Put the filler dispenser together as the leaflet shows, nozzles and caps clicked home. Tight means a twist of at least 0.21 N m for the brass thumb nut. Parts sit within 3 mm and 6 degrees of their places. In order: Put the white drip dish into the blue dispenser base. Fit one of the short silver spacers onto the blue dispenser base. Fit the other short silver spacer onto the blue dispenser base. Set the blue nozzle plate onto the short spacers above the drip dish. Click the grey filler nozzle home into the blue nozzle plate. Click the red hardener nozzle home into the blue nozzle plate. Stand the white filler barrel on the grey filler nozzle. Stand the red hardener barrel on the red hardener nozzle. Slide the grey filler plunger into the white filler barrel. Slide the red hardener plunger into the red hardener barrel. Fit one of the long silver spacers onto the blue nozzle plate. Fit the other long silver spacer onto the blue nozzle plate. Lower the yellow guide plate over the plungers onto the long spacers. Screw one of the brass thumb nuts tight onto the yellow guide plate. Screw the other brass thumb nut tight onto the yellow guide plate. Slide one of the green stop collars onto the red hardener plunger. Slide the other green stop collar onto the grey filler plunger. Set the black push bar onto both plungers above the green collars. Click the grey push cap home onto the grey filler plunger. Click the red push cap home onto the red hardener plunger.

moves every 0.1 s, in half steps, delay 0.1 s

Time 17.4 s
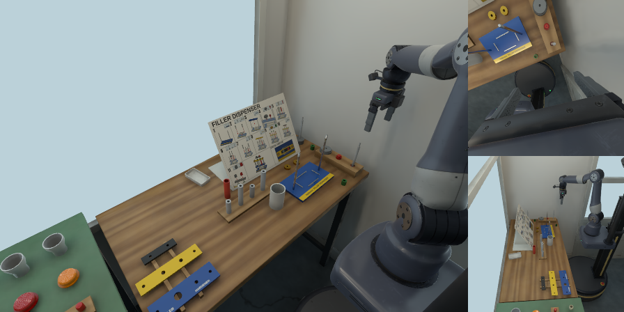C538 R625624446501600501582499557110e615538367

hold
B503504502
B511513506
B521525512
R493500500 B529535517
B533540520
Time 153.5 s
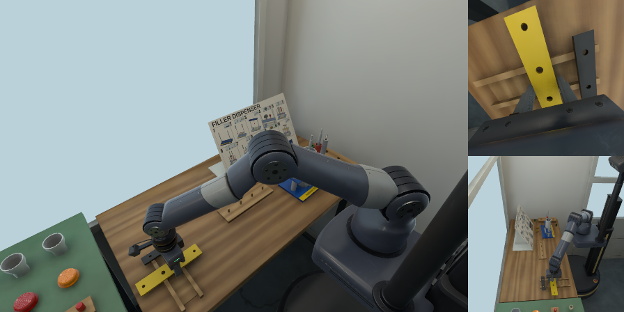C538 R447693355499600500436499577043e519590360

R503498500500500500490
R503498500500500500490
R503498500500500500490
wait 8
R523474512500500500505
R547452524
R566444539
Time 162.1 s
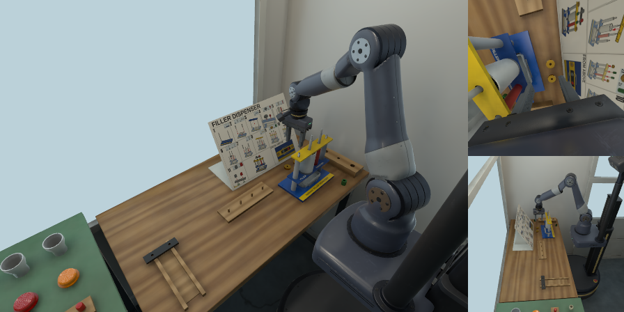C538 R558664472501600500430501571052e583551413

R490592510502498501500
R492584501502498501500
R492568497
R495548496
R498520499
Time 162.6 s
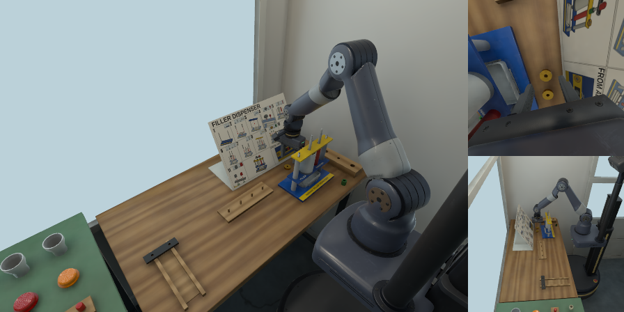C538 R556684473500600500429500570052e577561424

hold
hold
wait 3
R502498497
hold
hold
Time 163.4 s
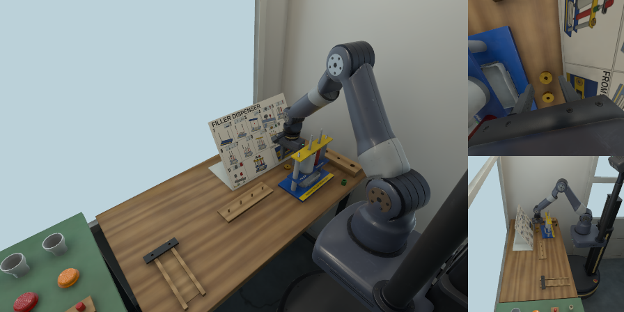C538 R556685473500600500429500570052e577561424

hold
R500522500502500501500
R500546500
R501550498
R500536500
R500518500
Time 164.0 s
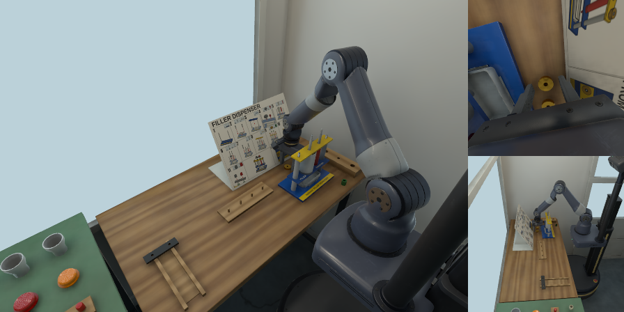C538 R556693473500600501429499570052e575565428

hold
hold
R501498498502500501460
R501498498502500501460
R503498500500500500460
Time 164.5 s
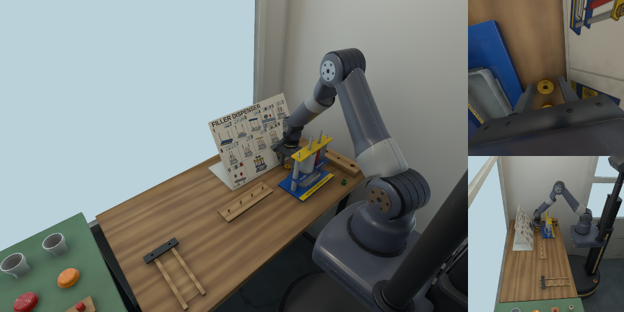C538 R556695473499600502428498570045e575567429

R503498500500500500460
hold
hold
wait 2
R500462500500500500506
R500424503
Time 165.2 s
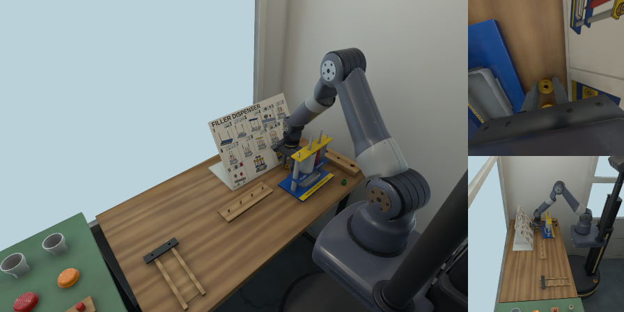C538 R556695473499600502428498570028e575566429

R501400498
R502394494
R503392482498500499506
R505394469
R506398458
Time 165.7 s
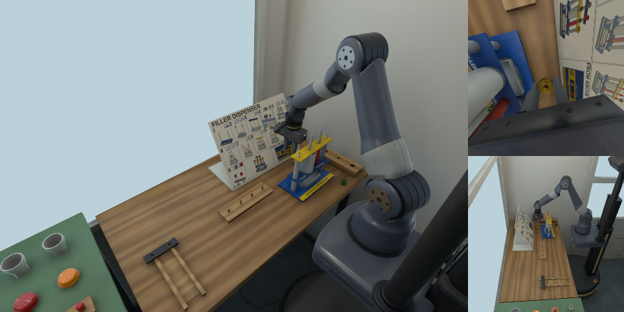C538 R556669471500600502429499570029e581553415

R506400452
R505402446
R503410445
R498426452
R493452455
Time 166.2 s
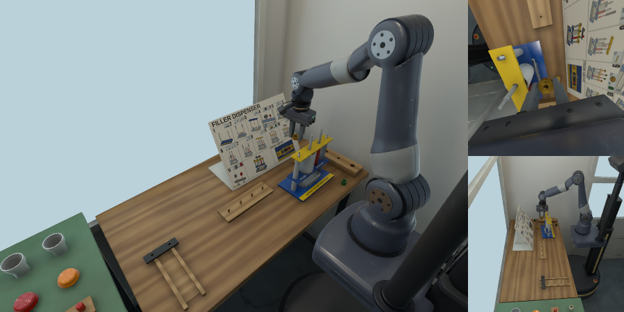C538 R557641457500600502429499570029e590539390

R493490438500500500500
R496520418
R499526420
R502520437
R502510467
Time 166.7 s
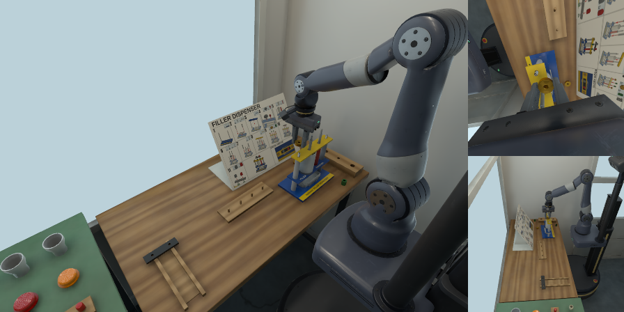C538 R556641440500600502429499570029e594536379

hold
R500500500
hold
hold
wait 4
R499510502500500500490
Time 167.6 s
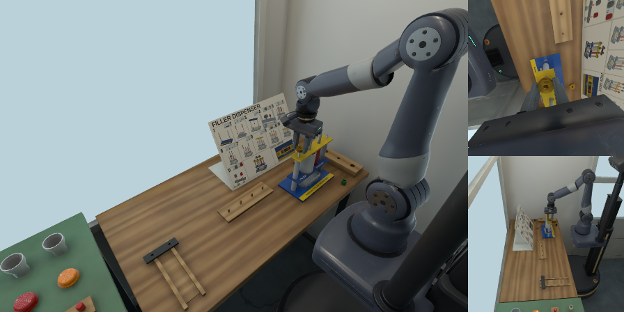C538 R556642436500600502429499570029e595536377

R499522502
R502526501
R502522501
R500514500
hold
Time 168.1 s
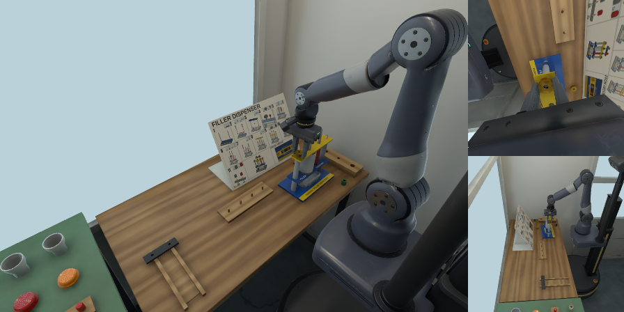C538 R556647436500600502429499570028e592537380

hold
R499504502499544502504
R499504502499586502500
R499504502500602500500
R499504502500604500500
R499504502502606501500
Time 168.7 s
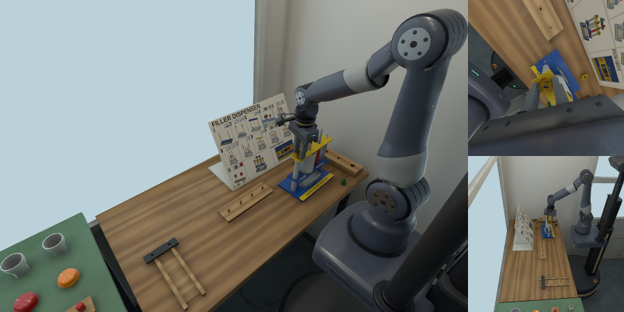C538 R556647436500600501472499596028e592537381

R499502502502606501500
R499502502502606501500
R499502502502604501500
R500502503500606503500
R500502503499606502500
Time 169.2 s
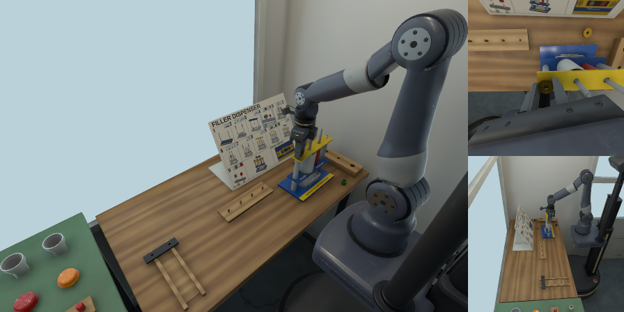C538 R556647436500600501571499570028e592537380

R500502503500606500500
R500502503500608500500
R500502503502606501500
R500502503502604501500
R500502503500606500500
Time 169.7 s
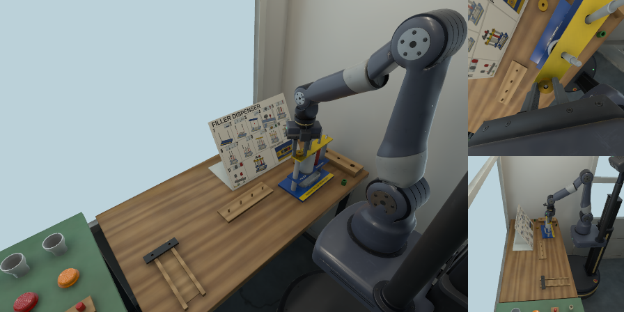C538 R556647436500600501599500489028e592537380

R500502503500608500500
R500502503502606501500
R500502503502604501500
R500502503500606500500
R500502503500606500500
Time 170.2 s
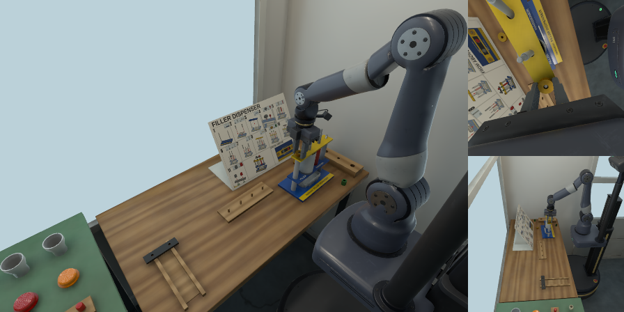C538 R556647436500600501546501411028e592537381

R500502503502604501500
R500502503502604501500
R500502503500606500500
R500502503500600500500
R500502503502562501500
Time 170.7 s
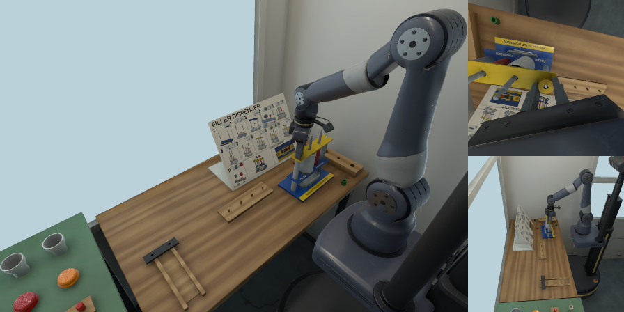C538 R556647436500600501452501412028e592537381

R500502503502522501500
R500502503500506500500
hold
hold
R500502503500500500510
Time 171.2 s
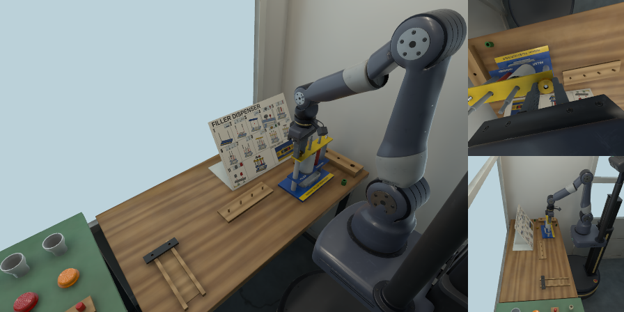C538 R556647436500600501430500429028e592537381

R500502503500500500509
hold
hold
R501498498502494501500
R501498498502456501500
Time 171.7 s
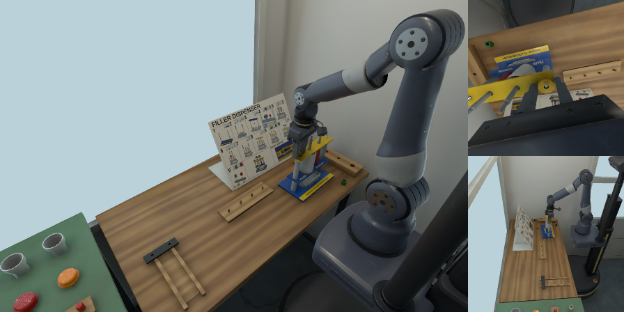C538 R556648436500600501430500429037e592537381

R501498498500418500500
R502500501500400500500
R502500501500396500500
R500500500501396498500
R500500500501396498500
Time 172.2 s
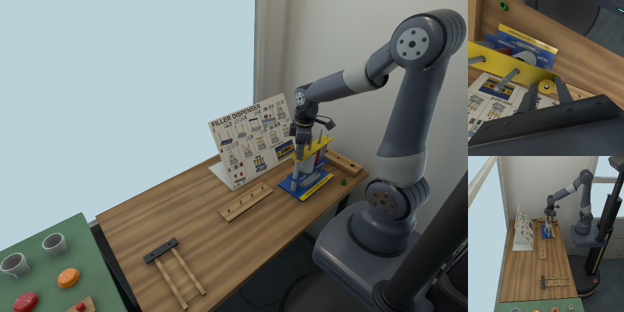C538 R556648436500600501503501400037e592537381

R501500498500396500500
R503498500500398500500
R502498501500396500500
R500500500498396499500
R501500498498398499500
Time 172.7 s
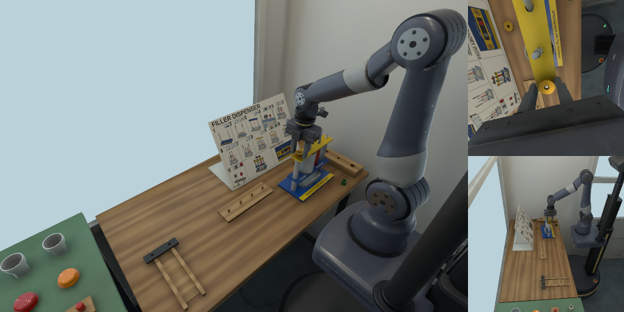C538 R556648436500600501584501446037e592537381

R500500500500396500500
R502500501500396500500
R502500501500396500500
R501498498500396500500
R501498498500396500500
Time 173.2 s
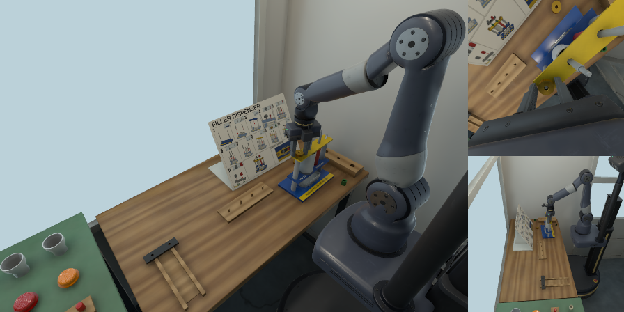C538 R556648436500600501595500531037e592537381

R500500500500396500500
R502500501500396500500
R502500501500396500500
R501500498500398500500
R500500500500396500500
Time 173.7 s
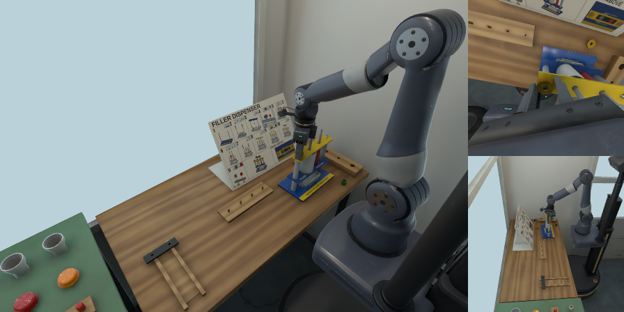C538 R556648436500600501518499598037e592537381

R500498500500396500500
R502500501500396500500
R503500500502396501500
R501500498502396501500
R501498498501394498500
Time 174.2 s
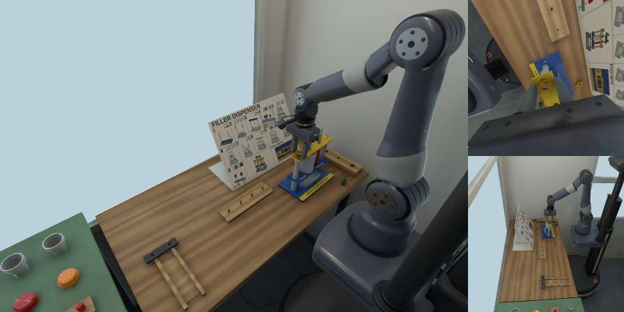C538 R556648436499600501429499570037e592537381

R500498500501394498500
R502500501500396500500
R502500501500398500500
R500500500500404500500
R500500500500440500500
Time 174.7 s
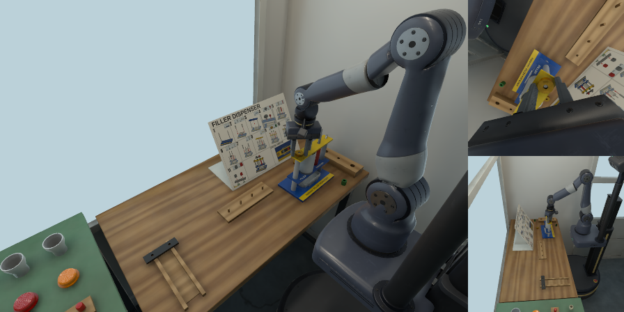C538 R556648436500600501401500489037e592537381

R501500498500480500500
hold
R502498501500500500489
R502498501
hold
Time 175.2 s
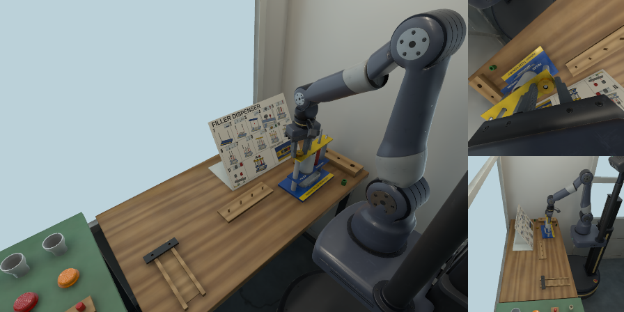C538 R556648436500600501407500463034e592537381

hold
hold
R501500498500500500497
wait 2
R501500498500544500500
R501500498500588500500
R500500500500602500500
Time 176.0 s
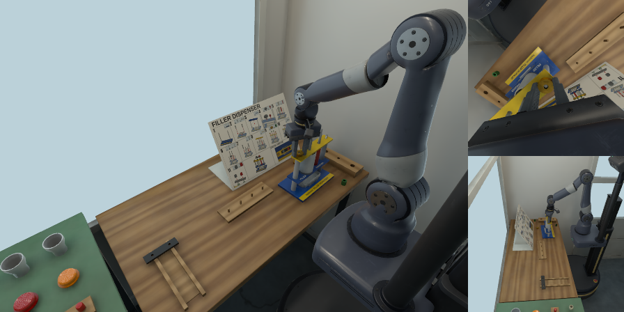C538 R556648436500600501401500485028e592537381

R500500500500602500500
R500500500500606500500
R500500500500606503500
R500500500502604501500
R499500502500604500500
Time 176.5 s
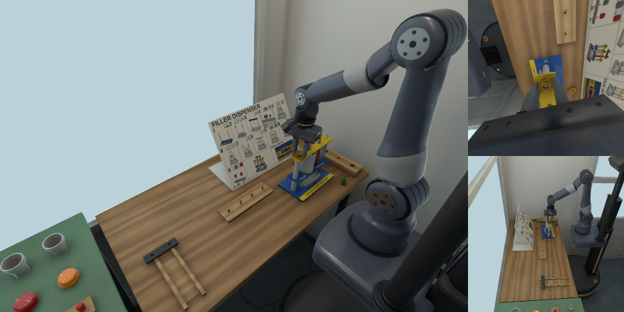C538 R556648436500600501439499580028e592537381

R497500500499604502500
R497500500500606503500
R499500502502604501500
R498498503500604500500
R498498503499604502500
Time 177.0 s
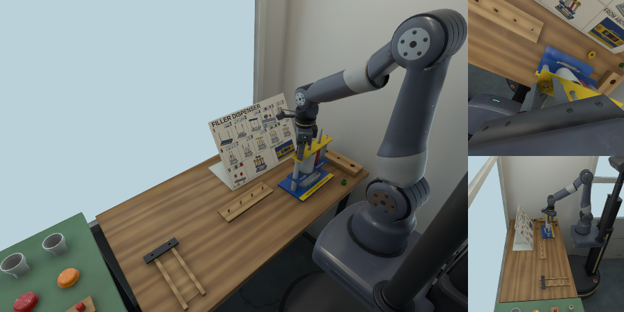C538 R556648436501600501532499595028e592537381

R498498503502604501500
R498498503502604501500
R498498503502604501500
R499498504502606501500
R499498504502604501500
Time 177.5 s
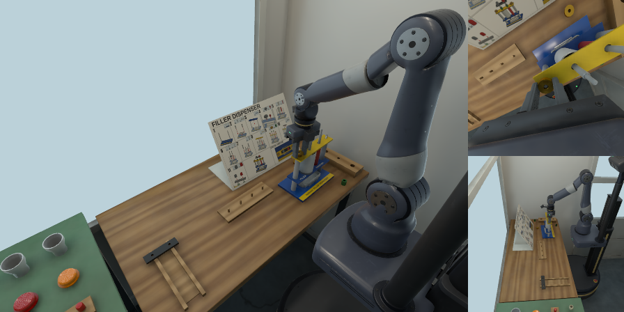C538 R556648436500600500597499526028e592537381

R499498504502604501500
R499498504502606501500
R499498504502604501500
R501498506502604501500
R502498504502604501500
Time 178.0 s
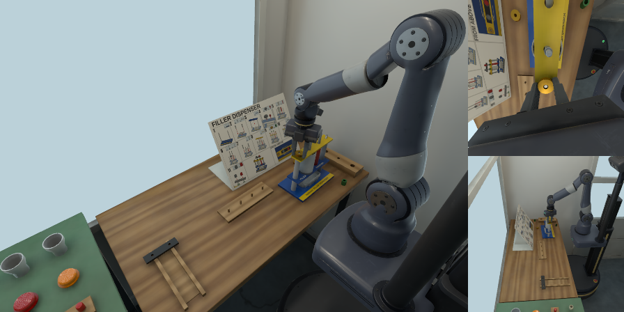C538 R556648436500600500576500435028e592537381

R502498504503606500500
R502498504503604500500
R502498504502604501500
R502498504502602501500
R503498502500604500500
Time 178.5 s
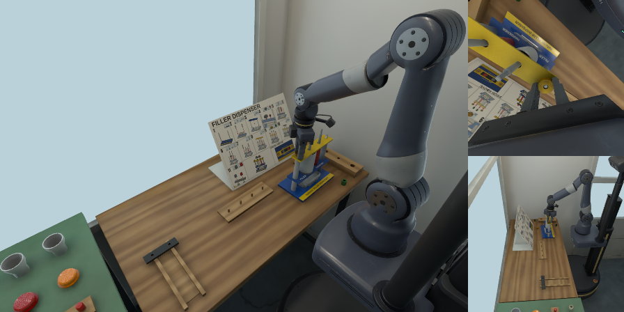C538 R556648436500600501497501400028e592537381

R502498501500604500500
R502498501500596500500
R502498501500560500500
hold
hold
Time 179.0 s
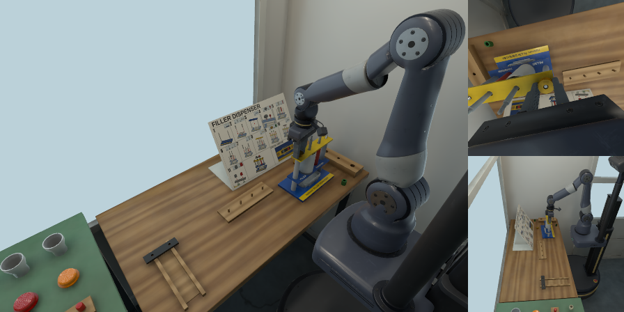C538 R556648436500600501429500429028e592537381

hold
R502498501500500500508
hold
hold
hold
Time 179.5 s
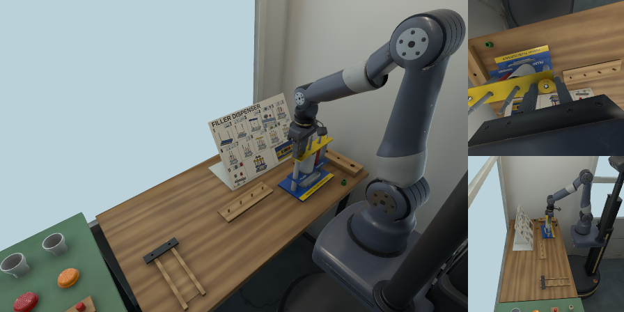C538 R556648436500600501429500429036e592537381

R501500498500476500500
R501500498500436500500
R500498500500406500500
R502498501500396500500
R502500501500398500500
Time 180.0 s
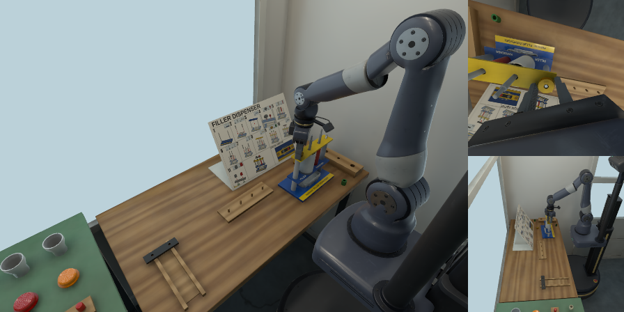C538 R556648436500600501483501402036e592537381

R501500498500396500500
R501500498500394500500
R502500501500398500500
R502500501500396500500
R500498500500394500500
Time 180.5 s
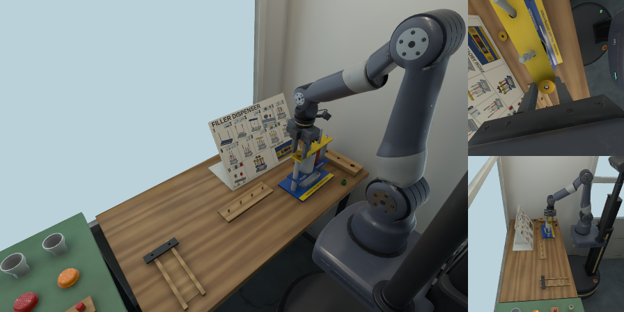C538 R556648436500600501564501424036e592537381

R500498500500396500500
R500500500500398500500
R503500500500396500500
R503500500500396500500
R500498500500396500500
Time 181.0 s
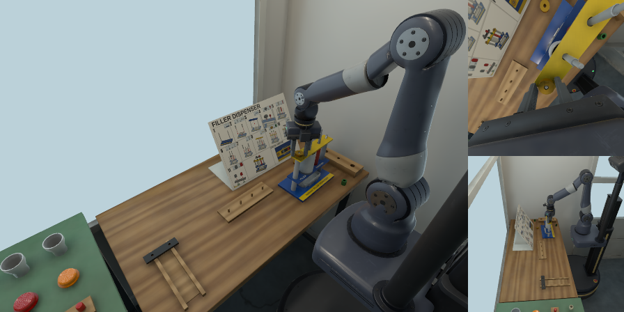C538 R556648436500600501599500512036e592537381

R500500500500396500500
R500500500500396500500
R503500500500396500500
R503498500501396498500
R501498498501396498500
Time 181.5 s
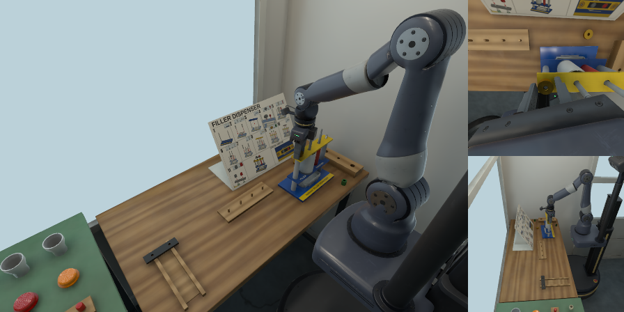C538 R556648436500600501546499589036e592537381

R500500500500396500500
R500500500500396500500
R502500501500396500500
R501500498500398500500
R500500500500396500500
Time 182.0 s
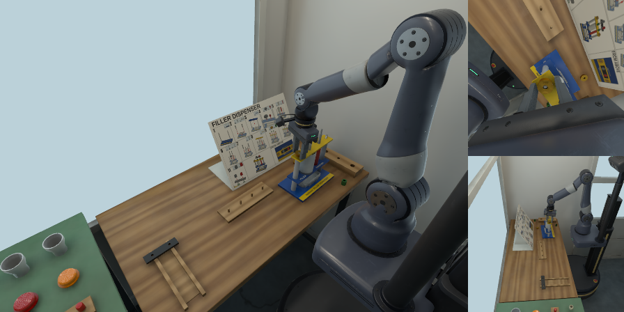C538 R556648436500600501452499588036e592537381

R500498500501394498500
R502498501501396498500
R503500500500396500500
R503500500500396500500
R500500500500398500500
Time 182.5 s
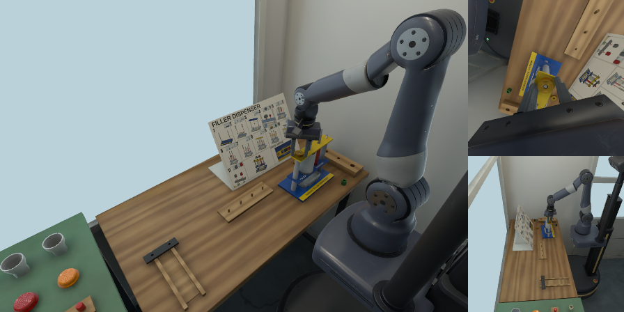C538 R556648436500600501400500509036e592537381

R500498500500418500500
R500500500500460500500
hold
hold
R503498500500500500489
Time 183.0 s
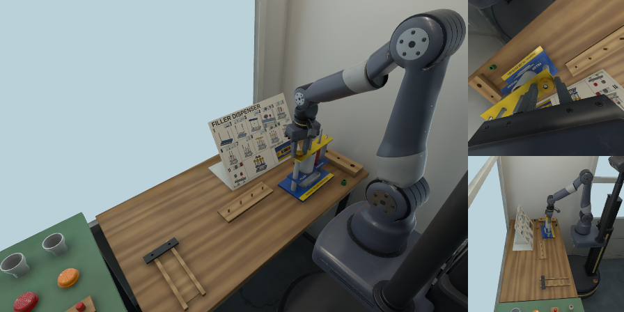C538 R556648436500600501407500463036e592537381

hold
hold
hold
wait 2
R500500500500544500500
R500500500500588500500
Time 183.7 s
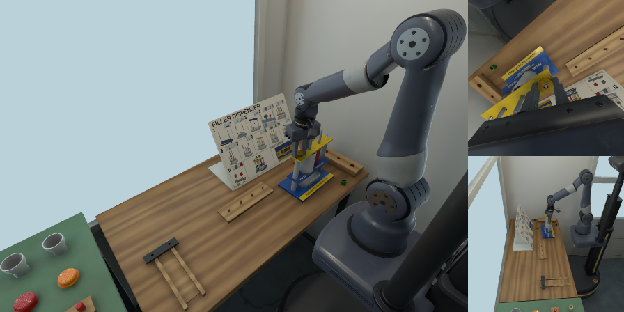C538 R556648436500600501406500467029e592537381

R500500500500602500500
R500500500500604500500
R500500500500604500500
R500500500502604501500
R500500500502604501500
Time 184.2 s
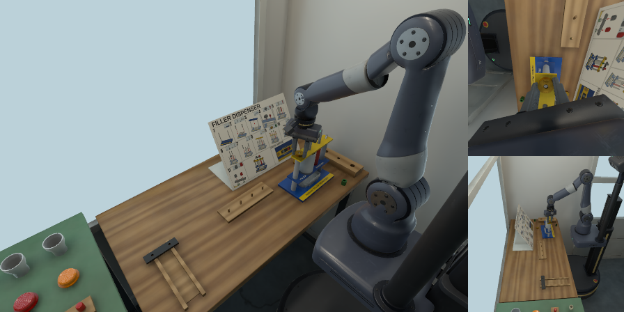C538 R556648436500600501425499566029e592537381

R499500502499604502500
R499498502499604502500
R499498502502606501500
R499498502502604501500
R498498503502604501500
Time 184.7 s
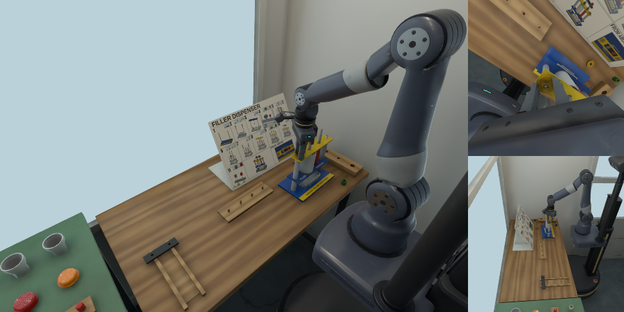C538 R556648436500600501504499600029e592537381

R499498502502604501500
R499498502502604501500
R499498502502604501500
R499498504502604501500
R499498504502604501500
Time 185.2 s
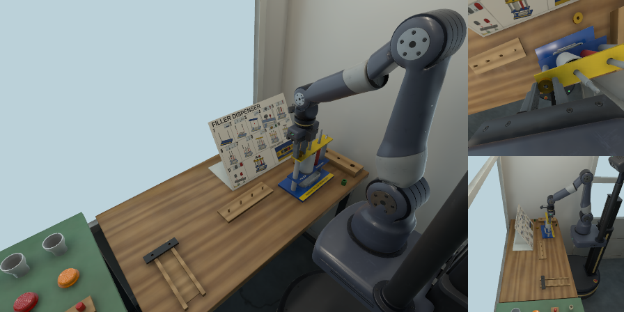C538 R556648436500600501585499553028e592537381

R499498504502604501500
R500498503502604501500
R500498503502606501500
R500498503502604501500
R500498503502604501500
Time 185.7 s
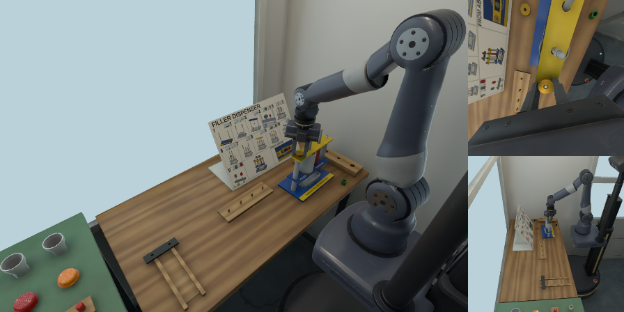C538 R556648436500600501591500459028e592537381

R500498503502606501500
R500498503502606501500
R500498503502602501500
R500498503502602501500
R500498503502604501500
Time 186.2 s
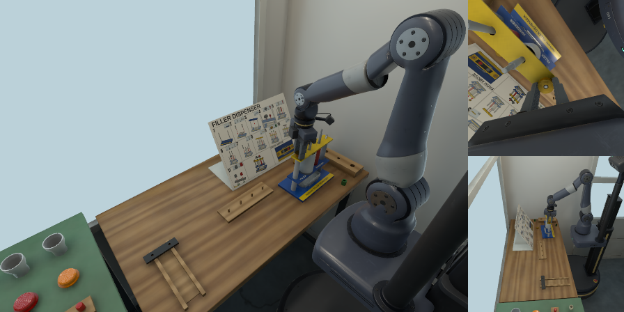C538 R556648436500600501517501401028e592537381

R500498503502606501500
R500498503502604501500
R500498503502596501500
R500498503502562501500
hold
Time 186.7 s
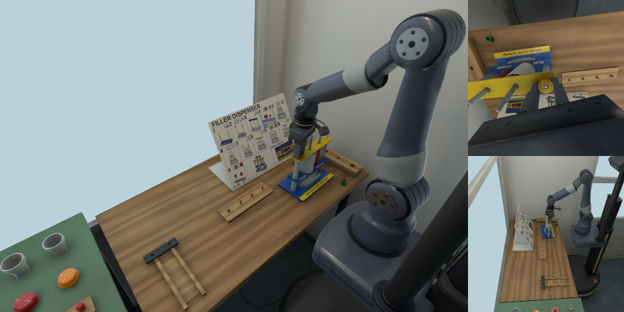C538 R556648436500600501430501429028e592537381

hold
hold
R502498501500500500508
hold
hold
hold
